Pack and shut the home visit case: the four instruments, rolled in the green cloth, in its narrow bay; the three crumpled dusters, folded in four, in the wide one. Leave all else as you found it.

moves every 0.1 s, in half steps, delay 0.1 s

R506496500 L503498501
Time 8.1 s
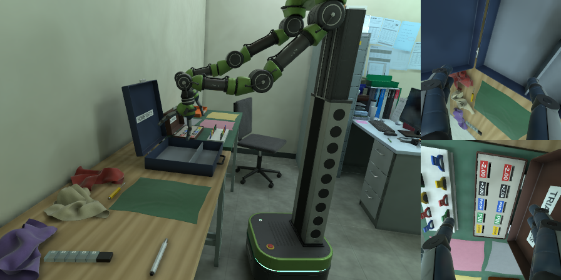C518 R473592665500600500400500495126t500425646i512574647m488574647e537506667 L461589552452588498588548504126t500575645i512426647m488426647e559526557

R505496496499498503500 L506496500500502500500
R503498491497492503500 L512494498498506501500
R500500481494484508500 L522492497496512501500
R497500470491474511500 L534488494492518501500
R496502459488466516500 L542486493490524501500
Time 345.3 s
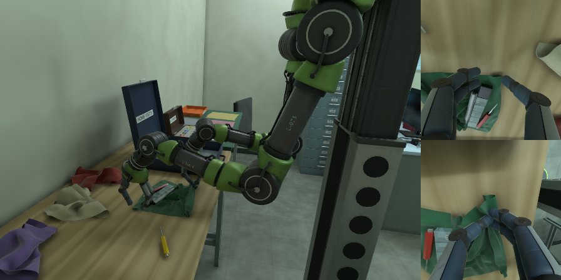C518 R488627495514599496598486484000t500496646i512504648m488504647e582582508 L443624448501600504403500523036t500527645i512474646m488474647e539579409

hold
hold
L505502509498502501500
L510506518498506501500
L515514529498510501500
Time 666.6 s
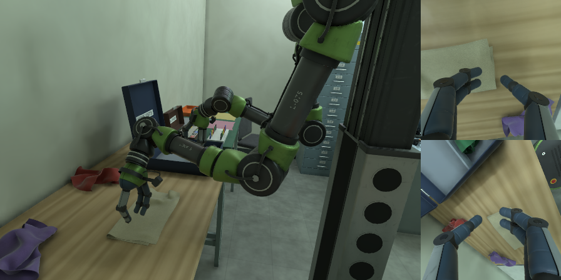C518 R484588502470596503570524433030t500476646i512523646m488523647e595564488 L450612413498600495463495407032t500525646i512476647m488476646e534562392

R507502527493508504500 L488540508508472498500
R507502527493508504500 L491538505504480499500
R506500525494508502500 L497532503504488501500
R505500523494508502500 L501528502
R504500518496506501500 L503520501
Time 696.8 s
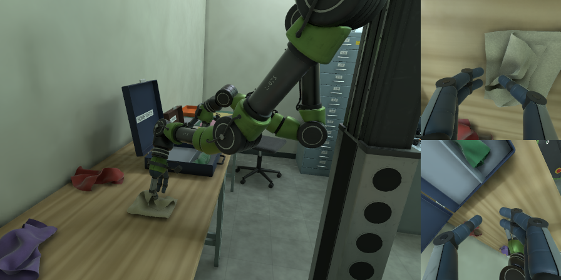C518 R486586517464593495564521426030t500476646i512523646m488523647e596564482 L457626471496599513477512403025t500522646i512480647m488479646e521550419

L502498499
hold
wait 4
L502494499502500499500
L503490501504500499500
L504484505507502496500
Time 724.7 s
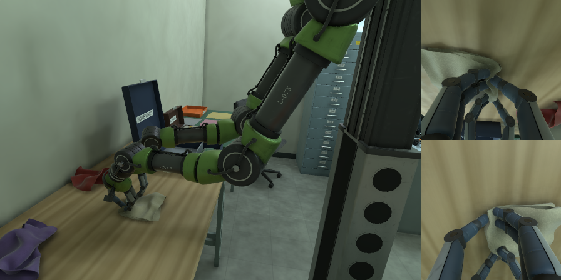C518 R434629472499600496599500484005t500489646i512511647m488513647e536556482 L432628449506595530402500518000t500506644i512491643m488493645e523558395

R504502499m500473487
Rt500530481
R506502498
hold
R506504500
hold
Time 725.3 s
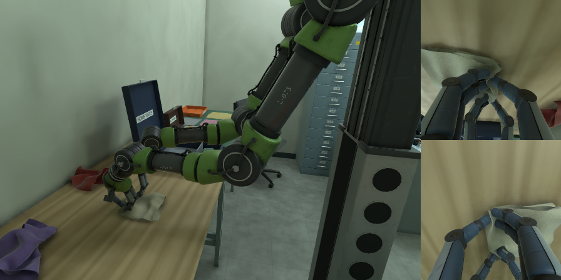C518 R434629472499600496599500484001t500492645i512509646m488512647e536557482 L432628449506595530402500518000t500506644i512491643m488493645e523558395

R506502500
hold
R506504500
R506504500
hold
R508504498
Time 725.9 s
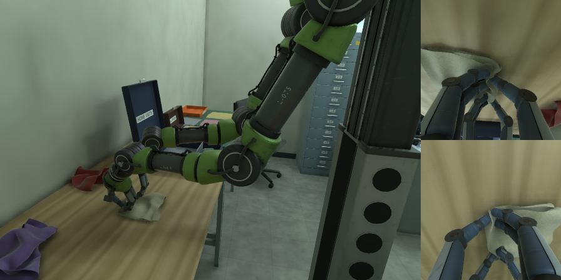C518 R434629472499600496599501484001t500492645i512509646m488512647e537557483 L432628449506595530402500518000t500506644i512491643m488493645e523558395

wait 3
R504504501
hold
hold
R504502501 L503498501
R506498500 L504494501501502502500
R506490500501500502500 L504488501
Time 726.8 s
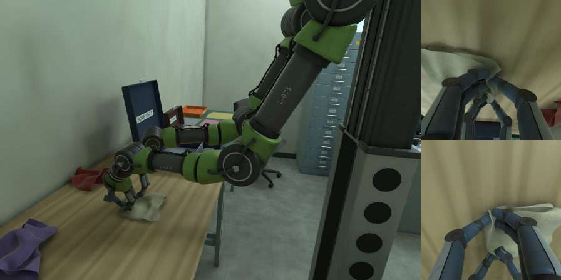C518 R435629472499600496599501484001t500492645i512509646m488512647e537557483 L432628449506595530402500518000t500506644i512491643m488493645e523558395

R508482498 L505480503501502504500
R508472499501500504500 L507472502502500506500
R511464501502500506500 L509464503501500508500
R514456504502502508500 L514456504501500510500
R516448505502502512500 L517450507502500512500
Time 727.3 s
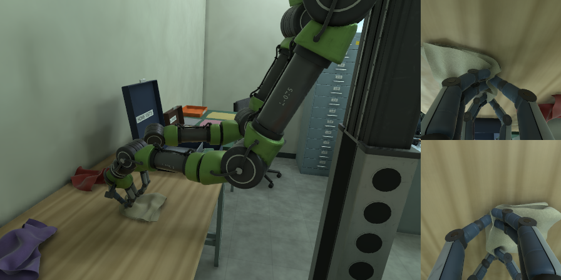C518 R436626472497600497599502484000t500493645i512509646m488511647e540558483 L432624450503595530402498519000t500506644i512491643m488493645e526560394

R519442509502502514500 L519444509502500514500
R524438509501502516500 L522438510503500516500
R525434511502502518500 L525434511504500518500
R525432511502504518500 L525434511504500518500
R523430514502504518500 L523434514504500518500
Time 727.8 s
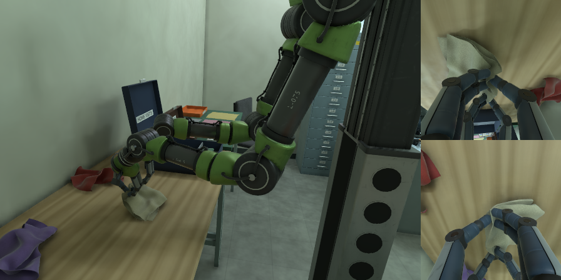C518 R439614473487599498598512482000t500493645i512509646m488511647e549562484 L436613452494595532403487518000t500506644i512491643m488493645e534562392

R522432516502504518500 L522434516504500518500
R519432521503502516500 L517434522503500516500
R513432527503502516500 L515434527503500516500
R509432535502502514500 L509432535502500514500
R504432541502502514500 L506432538502498514500
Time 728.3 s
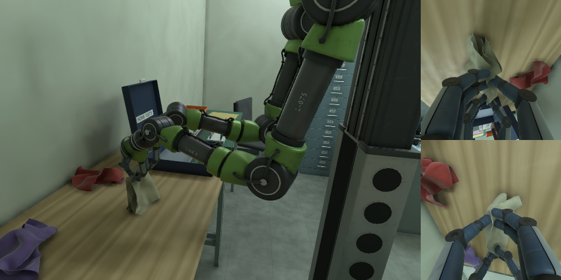C518 R443600477475597500595524481000t500493645i512509646m488511647e558564485 L439600455482593534405475518000t500506644i512491643m488493645e540564390

R503432543504502511500 L503432541502498514500
R503432543504504513500 L501430544502498514500
R501432544504504513500 L501430544500500513500
R503432541504504513500 L503432543502498512500
R502436539504502511500 L504436539502498512500i500516493
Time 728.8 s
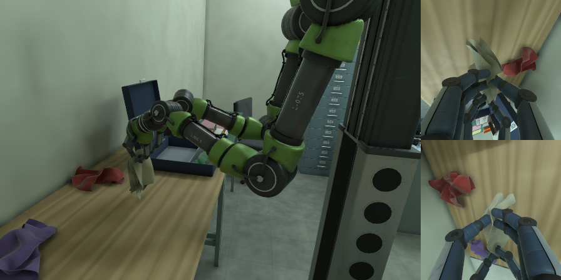C518 R443587485466594502592533479000t500493645i512509646m488511647e561565487 L439586464473590534407466517000t500506644i512491643m488493645e539563393

R503444535503502510500 L503444535501498510500
R502458527502502508500 L502458525501500508500
R502470518 L502470518500500506500
R501482510 L501482510
R501490504501500502500
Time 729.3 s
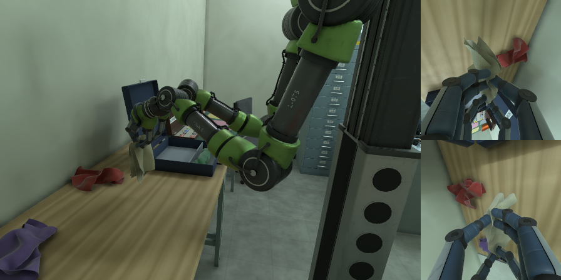C518 R443577492460592505589540479000t500493645i512509646m488511647e561565488 L439576470467588534410460516000t500506644i512492643m488493645e537562396

L502496499
hold
hold
hold
hold
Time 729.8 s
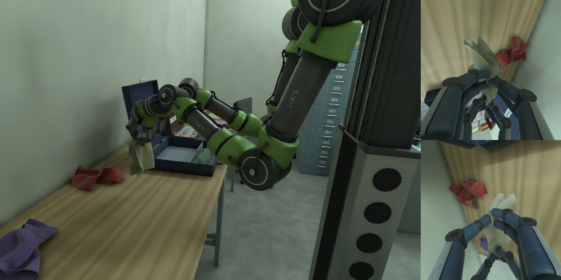C518 R443575493460591505589540479000t500493645i512509646m488511647e561565488 L439575471466588534410459516000t500506644i512492643m488493645e537562397

hold
hold
hold
hold
hold
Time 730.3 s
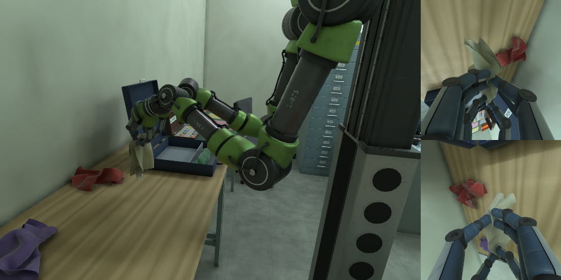C518 R443575493460591505589540479000t500493645i512509646m488511647e561565488 L439575471466588534410459516000t500506644i512492643m488493645e537562397

hold
hold
hold
hold
B500496500
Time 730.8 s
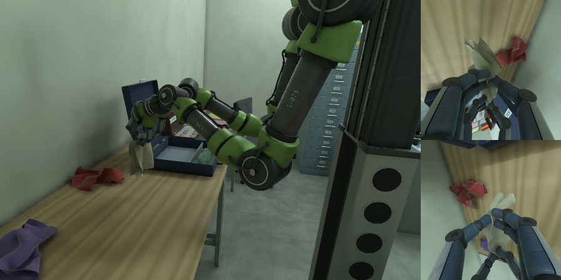C518 R443575493460591505589540479000t500493645i512509646m488511647e561565488 L439575471466588534410459516000t500506644i512492643m488493645e537562397

B500489500
B500479500
B500471501
B500463501
B500456501
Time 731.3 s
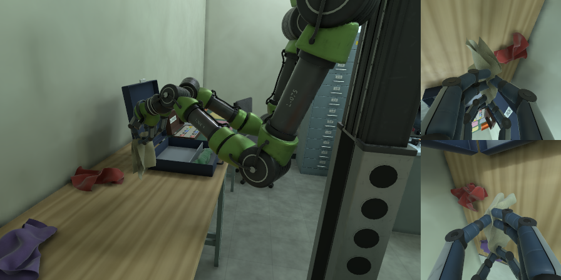C518 R444575499460591505589540479000t500493645i512509646m488511647e562565495 L440575477466588535410459515000t500506644i512492643m488493645e538562404

B500449500
B501443501
B501438501
B501434501
B500431501
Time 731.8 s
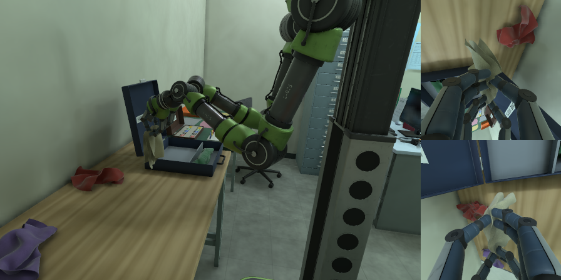C518 R448575525460591505589540479000t500493645i512509646m488511647e566565521 L445575503466588534410459515000t500506644i512492643m488493645e542562430

B500430501
B500429501
B500429501
B500430501
B500433501
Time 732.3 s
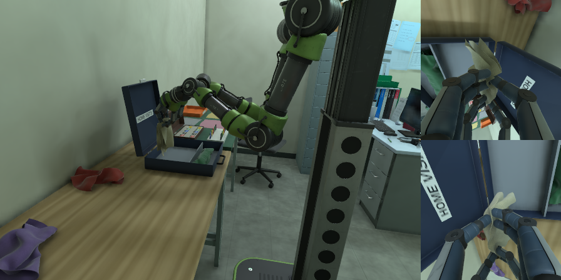C518 R454575560460591504589540479000t500493645i512509646m488511647e572565556 L451575538466588534410459515000t500506644i512492643m488493645e549562465

B501437501
B501442501
B500447501
B500453500
B500460500
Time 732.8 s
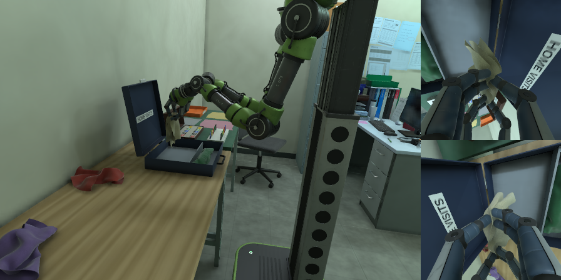C518 R459576591460591504589540480000t500493645i512509646m488511647e577565587 L456575569466588534410459515000t500506644i512492643m488493645e554562496

B500468500
B500477501
B500485501
hold
hold
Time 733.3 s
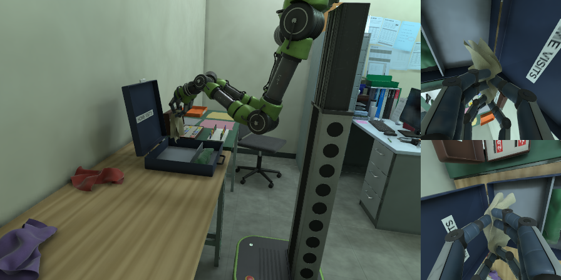C518 R462576606460591504589540480000t500493645i512509646m488511647e580565602 L458575584466588534410459515000t500506644i512492643m488493645e557562510

hold
hold
hold
hold
hold
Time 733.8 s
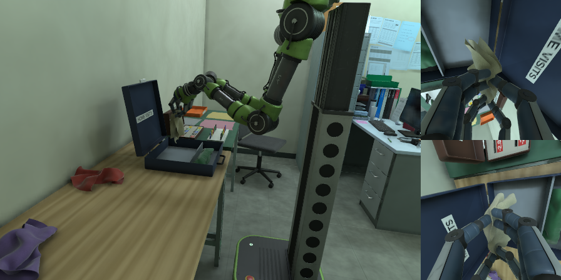C518 R462575605460591504589540480000t500493645i512509646m488511647e580565602 L458575583466588534410459514000t500506644i512492643m488493645e557562511

hold
hold
R507500496 L507500496
R516504497 L516504497
R530508497499500498500 L529510497499500498500
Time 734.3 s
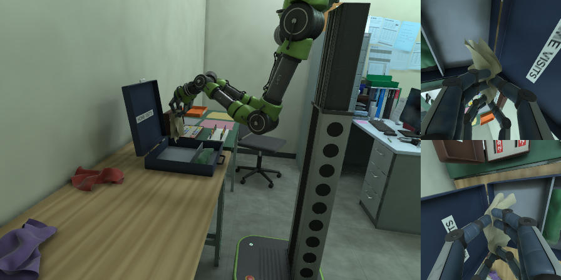C518 R462576606460591504589540480000t500493645i512509646m488511647e580565602 L458575584466588534410459514000t500506644i512492643m488493645e557562511

R543514497 L542514499
R555518495499500496500 L556518497499500496500
R563524495499500496500 L564524496499502496500
R563528495498500494500 L561530495498502494500
R559532494498500494500 L558534496498502492500
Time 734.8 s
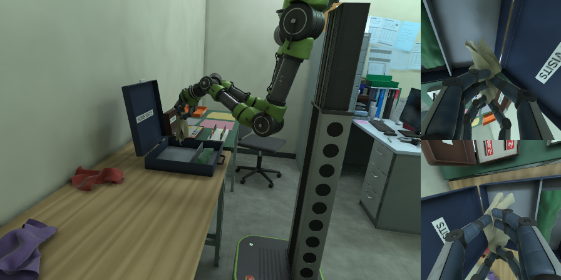C518 R470579605461592504590539479000t500493645i512509646m488511647e588566602 L466578583467588533409461515000t500506644i512492643m488493645e562564508

R549538495498498492500 L547538496499500490500
R538540494497498490500 L539540496499500490500
R532540496496500489500 L532540496498500488500
R528538495496500489500 L530538495498500488500
R528534495498500488500 L527534493498500488500
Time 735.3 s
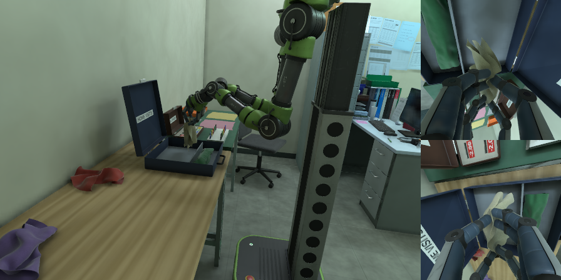C518 R479586604466594502592533480000t500493645i512509646m488511647e597566603 L476586582473591533407467516000t500506644i512492643m488493645e567565504

R527530493499500490500 L527530493499500490500
R527526493499500490500 L525526494499500490500
R523524495497500490500 L524524497499500490500
R518524496496500489500 L518524496496500489500
R510526499496500489500 L510526499496500489500
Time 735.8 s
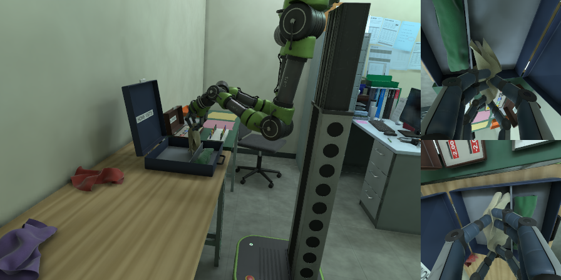C518 R485593603473596501594526479000t500493645i512509646m488511647e599566603 L481592581480593532405474516000t500506644i512491643m488493645e569565502

R502526499498500488500 L502526499498500488500
R494526500498500488500 L494528500498500488500
R488526502498500488500 L487526500499500490500
R484526503497500490500 L484526501499500490500
R480526504498500492500 L480524502499500492500
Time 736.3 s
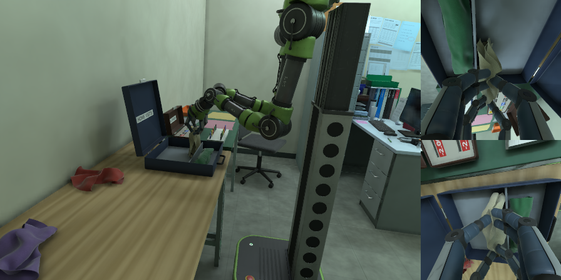C518 R485598603482598499596518479000t500493645i512509646m488511647e596566603 L481598581488595530403483516000t500506644i512491643m488493645e567565504

R478524503498500492500 L478524503499500492500
R478522503498500494500 L478522503498500494500
R480518502498500494500 L480518502498500494500
R486516502 L486516502
R490510501501500496500 L490510501
